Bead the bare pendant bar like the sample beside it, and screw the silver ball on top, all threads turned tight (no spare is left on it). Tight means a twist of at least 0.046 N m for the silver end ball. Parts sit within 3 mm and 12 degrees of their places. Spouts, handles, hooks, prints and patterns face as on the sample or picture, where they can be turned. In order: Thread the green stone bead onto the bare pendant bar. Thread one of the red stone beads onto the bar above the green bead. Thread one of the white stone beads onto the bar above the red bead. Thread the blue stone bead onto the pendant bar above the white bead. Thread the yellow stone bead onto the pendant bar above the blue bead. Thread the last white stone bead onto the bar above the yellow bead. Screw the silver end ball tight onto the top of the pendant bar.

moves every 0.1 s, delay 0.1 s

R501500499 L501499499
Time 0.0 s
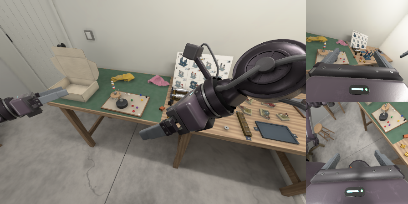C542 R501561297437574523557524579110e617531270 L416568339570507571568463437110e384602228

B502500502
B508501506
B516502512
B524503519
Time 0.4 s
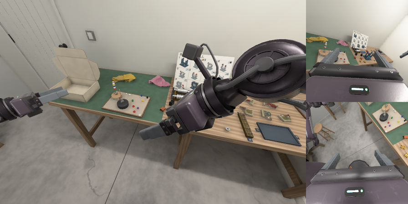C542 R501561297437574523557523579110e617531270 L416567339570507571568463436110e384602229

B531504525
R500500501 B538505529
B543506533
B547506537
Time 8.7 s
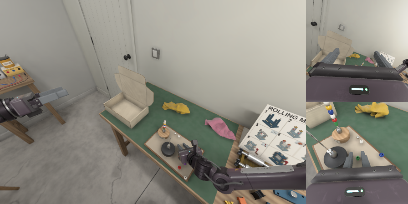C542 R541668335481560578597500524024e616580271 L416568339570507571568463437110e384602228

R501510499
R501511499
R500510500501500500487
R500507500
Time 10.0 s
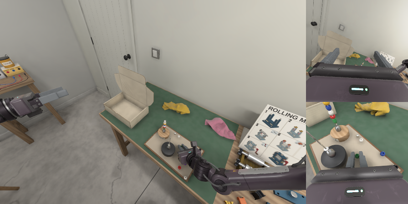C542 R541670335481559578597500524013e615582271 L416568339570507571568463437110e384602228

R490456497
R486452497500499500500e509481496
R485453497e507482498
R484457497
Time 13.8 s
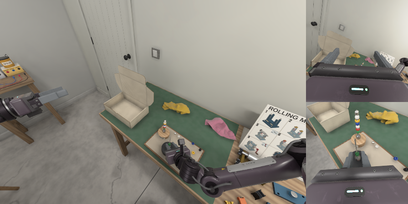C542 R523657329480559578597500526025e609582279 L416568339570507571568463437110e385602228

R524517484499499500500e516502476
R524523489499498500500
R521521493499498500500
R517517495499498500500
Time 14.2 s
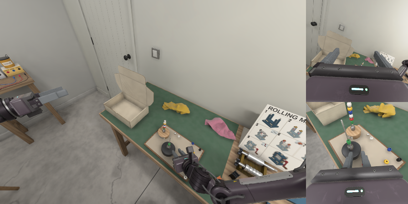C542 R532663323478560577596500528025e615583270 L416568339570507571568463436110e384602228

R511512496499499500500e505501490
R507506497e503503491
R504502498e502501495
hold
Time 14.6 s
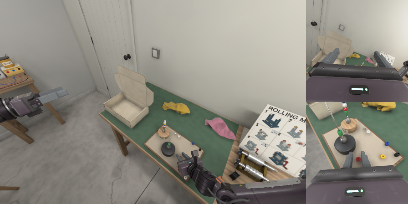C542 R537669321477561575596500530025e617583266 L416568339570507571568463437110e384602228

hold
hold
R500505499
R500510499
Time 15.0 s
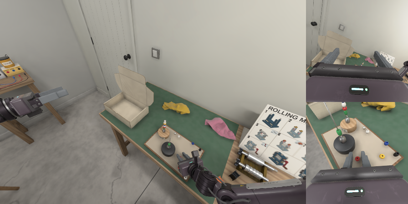C542 R537669321477561575596500530025e617583265 L416568339570507571568463437110e384602228

R500511499
R501509499500500500490
R500507499
R501504499
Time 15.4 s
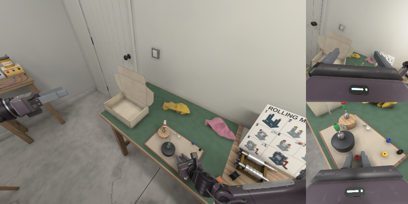C542 R537674321477561575596500529025e616586266 L416568339570507571568463437110e384602228

R501501499
hold
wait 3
R501494499
R500486499
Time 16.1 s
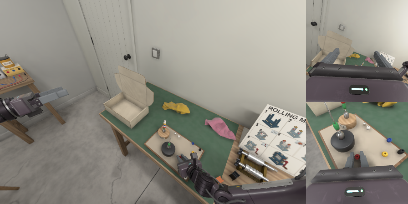C542 R537675322477561576596500530018e615586267 L416568339570507571568463437110e384602228

R498473501
R495463503500499500500
R491455506
R488452508500499500500
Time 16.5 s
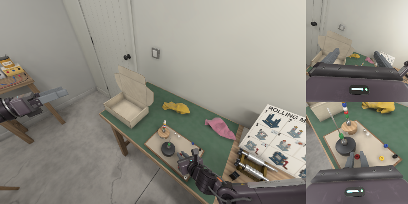C542 R536664322476562575595500530018e619581264 L416568339570507571568463437110e384602228

R488453509500498500500e507479499
R487457509
R485465510500498501500
R483474511
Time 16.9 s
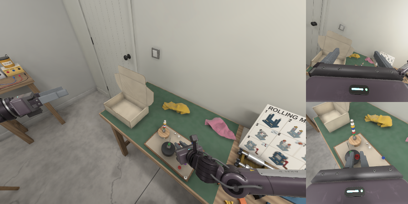C542 R530643326475562575595500532018e622572263 L416568339570507571568463437110e384602228

R484485511
R485494510500499500500
R489499507
R494501504
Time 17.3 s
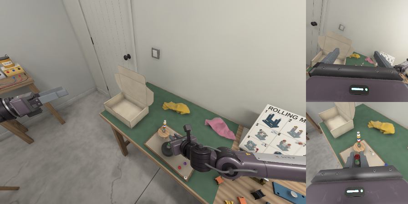C542 R523636332473562574594500534018e620571268 L416568339570507571568463437110e384602228

R498501501
R500500499
hold
hold
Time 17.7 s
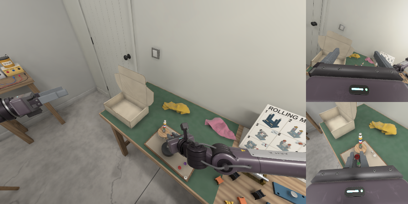C542 R521636333473562574594500534018e619572271 L416568339570507571568463437110e384602228

R501503499
R501506499501500500500
R501506498
R501506498
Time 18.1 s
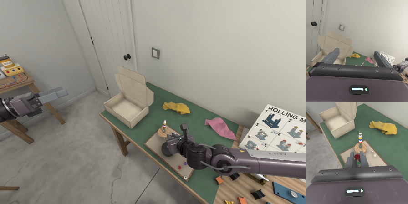C542 R521638333473561574594500534018e618573271 L416568339570507571568463437110e384602228

R501512498
R501519499
R501523499
R500523499
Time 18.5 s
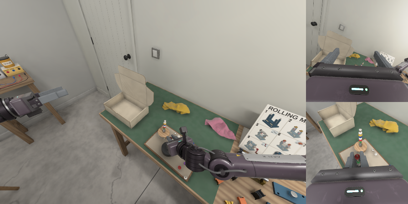C542 R521643333473561574594500534018e617575272 L416568339570507571568463437110e384602228

R500520498
R501516498500500500506
R501511499
R501506499
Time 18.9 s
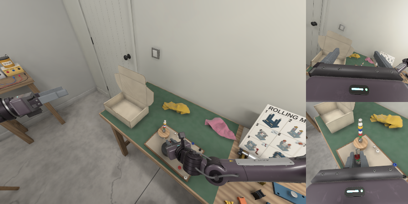C542 R521652333473561574594500534018e614580274 L416568339570507571568463437110e384602228

hold
hold
hold
R501500499
Re499498503
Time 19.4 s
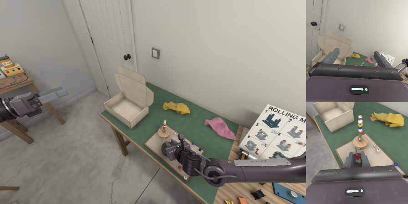C542 R521654333473561574594500534024e614580274 L416568339570507571568463437110e384602228

hold
hold
R502496493
R505494486
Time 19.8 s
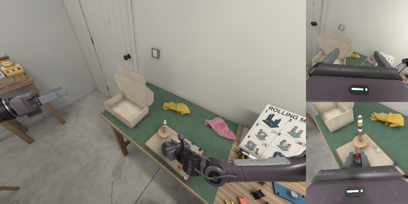C542 R521654333473561574594500534024e614580275 L416568339570507571568463437110e384602228

R511496476
R515500468
R519510463500500500500
R521520461499500500500
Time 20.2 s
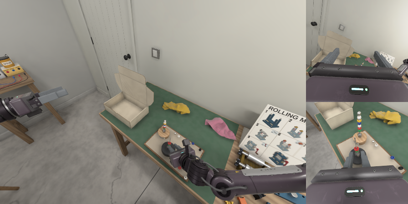C542 R525653323473561574594500534024e617579270 L416567339570507571568463437110e385602228

R520523462e505511480
R519522466e504512477
R517519470500501499500e504510479
R514515474
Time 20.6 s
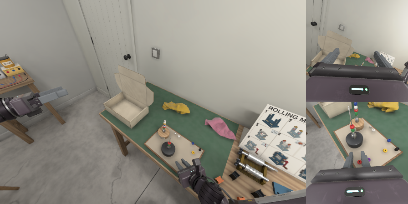C542 R534662307473562574594500534024e619583260 L416568339570507571568463437110e384602228

R511512479
R509510484
R506507489
R504504492499500500500
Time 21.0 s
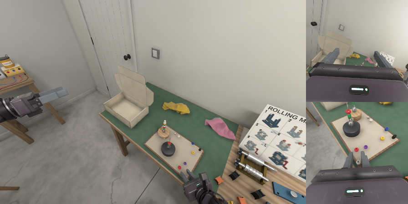C542 R539668298474562574594500533024e620586256 L416568339570507571568463437110e384602228

hold
R501500498
hold
hold
R500505499
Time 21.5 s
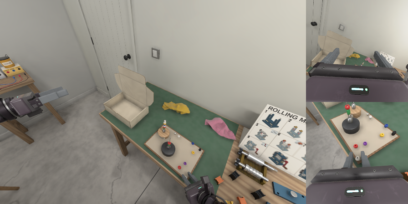C542 R540669296474563573594500533024e620586255 L416568339570507571568463437110e384602228

R500509500
R500510500
R501510499500500500490
R501507499
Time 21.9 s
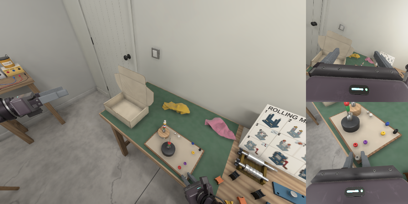C542 R540673296474563573594500533024e619588256 L416568339570507571568463437110e384602228

R501504499
hold
hold
R500502498500500500500
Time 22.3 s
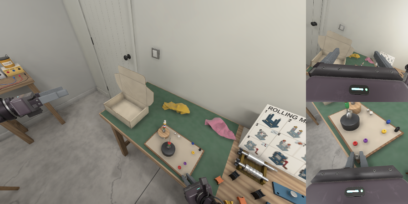C542 R540675296474563573594500533016e618589256 L416568339570507571568463437110e384602228

hold
hold
R501494499
R500486500
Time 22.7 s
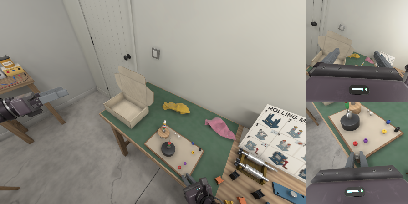C542 R540674296474563574594500533016e618589256 L416568339570507571568463437110e384602228

R497474507
R493466514
R488463522
R485462529
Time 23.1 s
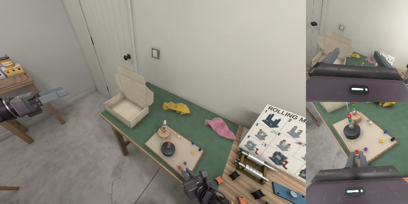C542 R537662301474563573594500533016e621584255 L416568339570507571568463437110e384602228

R484461532
R484461532
R484464531501499501500
R485468530
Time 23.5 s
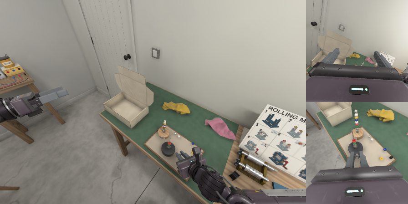C542 R530645315474563573594500533016e623577258 L416568339570507571568463437110e384602228

R486476528
R486484525
R489492522
R491497518
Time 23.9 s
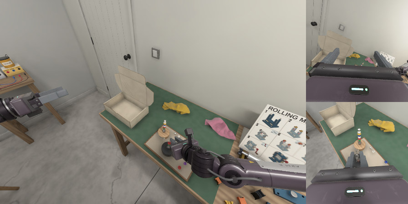C542 R524636328473562574594500534016e622574264 L416568339570507571568463437110e384602228

R494501511
R497502506
hold
hold
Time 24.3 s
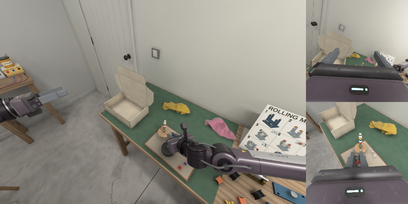C542 R521636333473562574594500534016e619575268 L416568339570507571568463437110e385602228

hold
hold
R500502499
R500505499
R501506499
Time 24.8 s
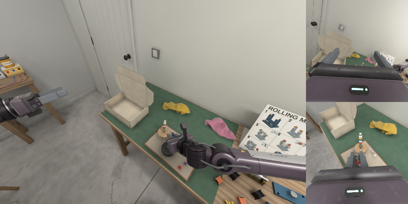C542 R521637333473562574594501534016e619576268 L416568339570507571568463437110e385602228

R501506499
R501510498
R500515498e496503506
R501519499e494505507
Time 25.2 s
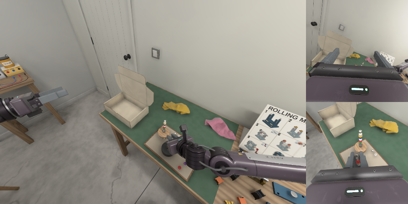C542 R521641333473562573594501534016e618577269 L416568339570507571568463437110e384602228

R501520499
R501518498
R501514498500500500508
R500509499
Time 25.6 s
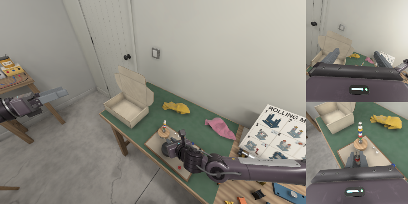C542 R521650333473562573594500534016e616580271 L416568339570507571568463437110e385602228

R500506499
hold
hold
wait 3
R503497494
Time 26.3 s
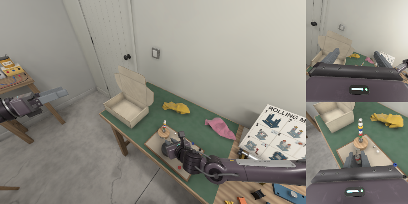C542 R521652333473562574594500534024e615581271 L416568339570507571568463437110e385602228

R506494488
R512495486500501500500
R519498488501503500500
R527506498501505500500
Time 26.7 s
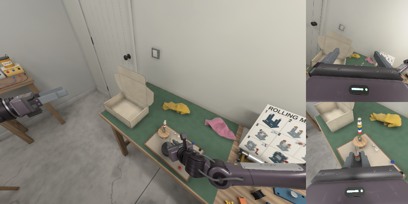C542 R524650329474562574594500533024e617580268 L416568339570507571568463437110e385602228

R533515509502507500500
R538520516502509500500
R541522517501510500500
R539521516502509500500
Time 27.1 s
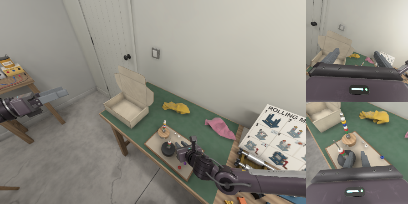C542 R537656332482561577597500523024e620578264 L416568339570507571568463437110e384602228

R536519514502509500500
R531516513501508501500
R526514511501506500500
R522511508501505500500e499500503
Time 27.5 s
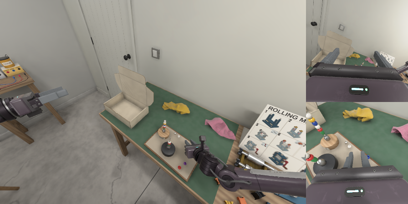C542 R553665339492559580599500510024e620579262 L416568339570507571568463437110e384602228

R517508506501504500500
R511505504501503500500
R506503501
R503501500
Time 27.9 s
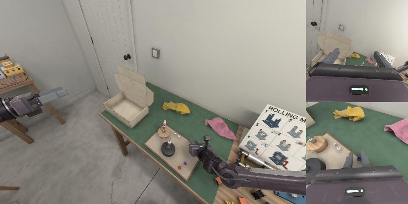C542 R561669343497558581600500504024e620579263 L416568339570507571568463437110e384602228

hold
hold
hold
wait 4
R500504499
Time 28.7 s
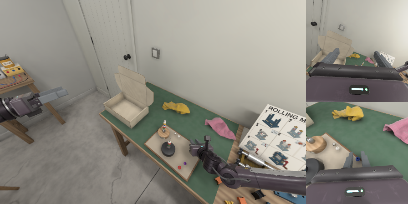C542 R562669343497558581600500504024e620580263 L416568339570507571568463437110e384602228

R500509499
R500511499
R501510499500501500490
R500507499
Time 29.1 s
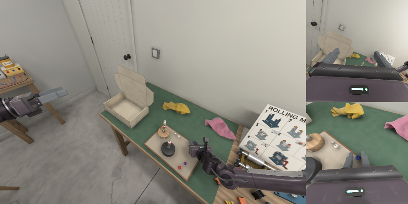C542 R561673343497558581600500504024e619581264 L416568339570507571568463437110e384602228

R500504499500500500500
hold
R501500499
hold
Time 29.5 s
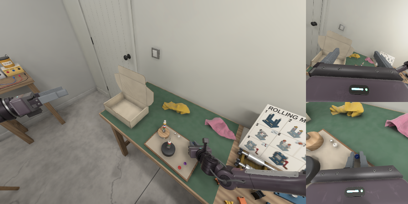C542 R561675343497558581600500503016e618583264 L416568339570507571568463437110e384602228

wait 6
R501500499
hold
hold
R501492499
R499484499
R492474497
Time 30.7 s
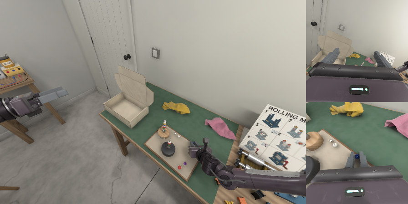C542 R562674343497558581600500503015e618582264 L416568339570507571568463437110e384602228

R484467495500499500500
R475462494
R468461492500499500500
R465462491500498500500
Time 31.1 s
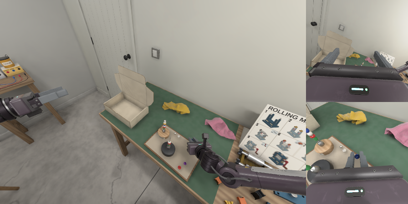C542 R555660341497558581600500504015e621578262 L416567339570507571568463437110e384602228

R464462491e495499512
R465465491500499500500
R467469491501499500500
R469477491501499500500
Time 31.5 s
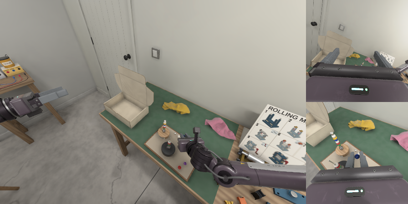C542 R539643338495558581600500506015e619578267 L416568339570507571568463437110e384602228

R471485491500499500500
R475492493500499500500
R480498494
R487501495
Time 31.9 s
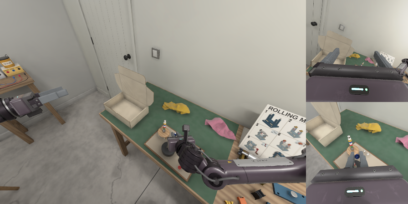C542 R526636335494558581600500508015e612581277 L416568339570507571568463437110e385602228

R492501496
hold
R500500498
hold
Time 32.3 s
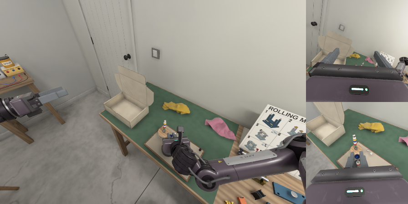C542 R522636333494558581600500508015e607580283 L416568339570507571568463437110e385602228

R501500498500499500500
hold
hold
hold
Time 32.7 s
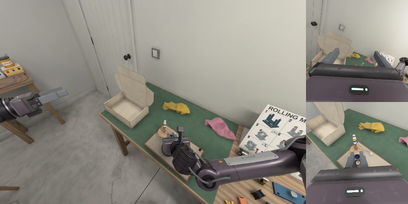C542 R522637334493558581600500509015e607581282 L416568339570507571568463437110e385602228

hold
hold
R501499497
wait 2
R500500498
hold
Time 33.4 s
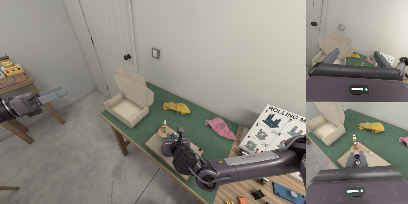C542 R522636333493558581600500509015e607580282 L416568339570507571568463437110e385602228

R501501498
R501504497
R501506497
R501506498
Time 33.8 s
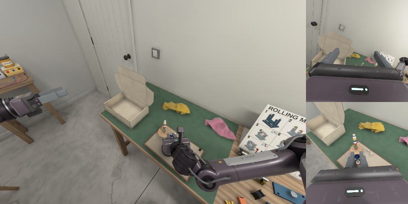C542 R522637333493558581600500509015e607580283 L416568339570507571568463437110e385602228

R501509498
R501515497
R500517498
R500517498
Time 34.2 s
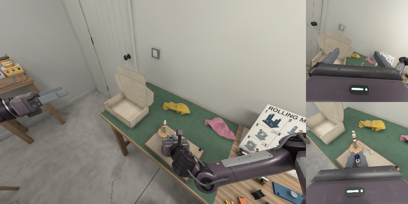C542 R522642333493558581600500509015e605581285 L416568339570507571568463437110e385602228

R501513498500500501510
R501509497
R501505497
R500501498
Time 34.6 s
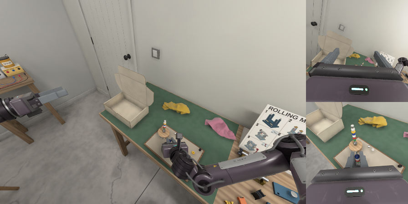C542 R522648333493558581600500509015e603583285 L416568339570507571568463437110e385602228

hold
hold
hold
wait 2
R501496491
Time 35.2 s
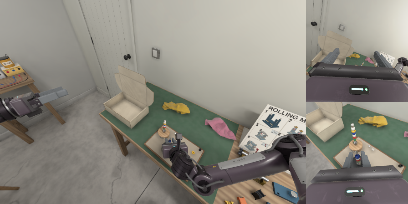C542 R522649333493558581600500509025e603584285 L416568339570507571568463437110e385602228

R504494484
R511497483e496499504
R520503485500501500500e508506489
R532514491e527507467
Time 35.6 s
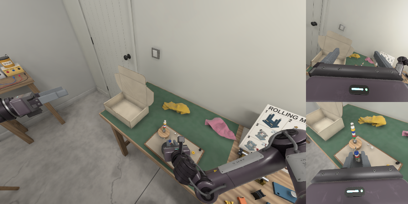C542 R524647328492558581600500509025e601582287 L416568339570507571568463437110e385602228

R540524498499501500500e537503453
R544529501499501500500e533495457
R544528502499501500500
R538525502499501500500
